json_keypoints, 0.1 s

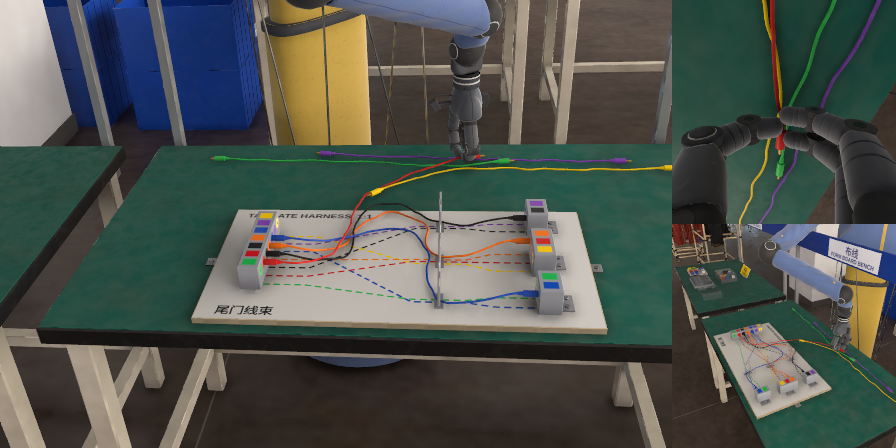R 532 -91 29, 0 0 -100, -85 53 0, 0, tips 0 -13 159, 15 4 159, -15 11 161. Base. Camera 1666 -1317 882, -68 51 -52, 62 78 -6
{"arm": {"points": [532.2, -91.1, 148.7, 540.8, -96.0, 28.7, 523.8, -85.4, 28.7], "thumb": [0.0, -13.0, 159.3], "index": [15.2, 4.3, 159.1], "middle": [-15.2, 10.5, 160.6]}, "base": [0.0, 0.0, 0.000]}

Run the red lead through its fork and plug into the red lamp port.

{"arm": {"points": [531.5, -90.7, 149.1, 539.9, -95.7, 29.1, 522.9, -85.2, 29.1], "thumb": [0.0, -2.6, 152.7], "index": [15.2, -1.0, 155.6], "middle": [-15.2, 0.5, 155.5]}}
